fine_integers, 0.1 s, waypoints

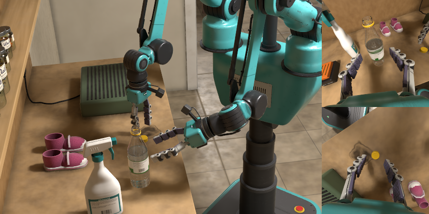R 495 -213 67, -1 0 -100, 100 10 0, 56. L 649 -15 138, 50 -74 -44, -83 -56 0, 84. Camera 1648 863 1110, -65 -55 -53, -62 78 -5
49495,-21260,6740,-21070,-23215,6,5617,64850,-1528,13799,20444,-10794,12706,8397

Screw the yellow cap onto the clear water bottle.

49460,-21231,5997,-21230,-23081,19,5565,65459,-2388,13238,20604,-10756,12589,8400
